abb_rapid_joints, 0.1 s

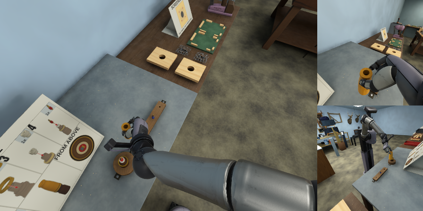R joints 155 14 0 110 79 37 -10, 573 -292 187, 64 8 -77, 13 -99 0, 14, tips 13 20 104, 12 57 105, 6 38 53, -8 36 47. Torso joints 769. Base. Camera 401 -162 689, 21 -45 -87, -88 -48 4
MoveAbsJ [155.4,14.4,0.1,109.9,79.4,37.4,-10.1], vmax, fine, tool0;
g_MoveTo 14.1;
Set_thumb [12.7,20.5,104.3];
Set_index [12.2,56.7,104.9];
Set_middle [5.6,37.7,53.0];
Set_ring [-8.2,35.9,47.1];
Set_torso [769.0];
Set_base [0.0,0.0,0.0];

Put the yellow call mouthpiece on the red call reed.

MoveAbsJ [164.3,10.2,6.8,118.3,87.2,41.7,-11.8], vmax, fine, tool0;
g_MoveTo 0.0;
Set_thumb [15.5,47.2,94.3];
Set_index [17.4,30.9,94.1];
Set_middle [5.6,37.7,53.3];
Set_ring [-8.1,35.2,47.7];
